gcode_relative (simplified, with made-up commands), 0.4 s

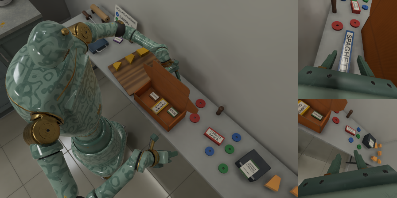R 538 -200 235, 60 39 -70, 78 -10 61, 40. L 537 279 73, 47 -53 -71, -75 -66 0, 63. Base. Camera 480 -458 1227, -7 46 -88, 99 13 -1

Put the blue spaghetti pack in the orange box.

T2 G91 G1 X0.4 Y0.0 Z-3.2
